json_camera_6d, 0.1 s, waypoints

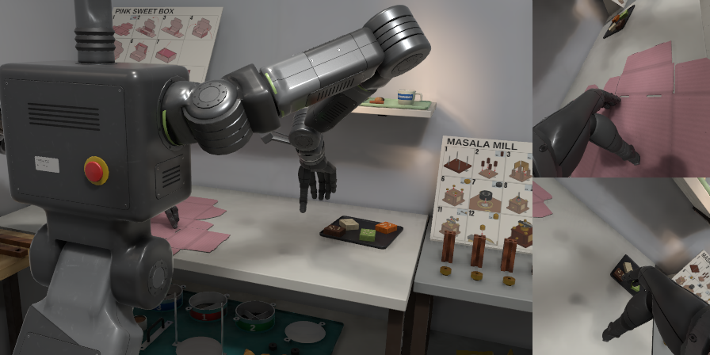R 108 58 1304, -2 97 26, 36 -24 90, 96, tips 15 -12 123, 21 106 124, 4 106 125, -13 107 122, -28 104 102. L -313 136 1476, -1 95 31, -95 9 -31, 96, tips 15 13 123, 21 -106 124, 3 -108 125, -13 -107 122, -28 -104 102. Base. Camera 536, 2 -97 -26
{"right": {"position": [0.108, 0.058, 1.304], "rotation": [-0.931, -0.112, 0.348, 0.365, -0.236, 0.901], "gripper": 0.096, "thumb": [0.015, -0.012, 0.123], "index": [0.021, 0.106, 0.124], "middle": [0.004, 0.106, 0.125], "ring": [-0.013, 0.107, 0.122], "little": [-0.028, 0.104, 0.102]}, "left": {"position": [-0.313, 0.136, 1.476], "rotation": [0.321, 0.293, -0.900, -0.947, 0.089, -0.309], "gripper": 0.096, "thumb": [0.015, 0.013, 0.123], "index": [0.021, -0.106, 0.124], "middle": [0.003, -0.108, 0.125], "ring": [-0.013, -0.107, 0.122], "little": [-0.028, -0.104, 0.102]}, "base": [0.000, 0.000, 0.000]}

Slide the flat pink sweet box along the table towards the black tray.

{"right": {"position": [0.108, 0.058, 1.304], "rotation": [-0.931, -0.112, 0.348, 0.365, -0.235, 0.901], "gripper": 0.096, "thumb": [0.015, -0.012, 0.123], "index": [0.021, 0.106, 0.124], "middle": [0.004, 0.106, 0.125], "ring": [-0.013, 0.107, 0.122], "little": [-0.028, 0.104, 0.102]}, "left": {"position": [-0.268, 0.143, 1.475], "rotation": [0.337, 0.287, -0.897, -0.941, 0.066, -0.333], "gripper": 0.096, "thumb": [0.015, 0.012, 0.123], "index": [0.021, -0.106, 0.124], "middle": [0.005, -0.110, 0.125], "ring": [-0.013, -0.107, 0.122], "little": [-0.028, -0.104, 0.102]}, "base": [0.000, 0.000, 0.000]}
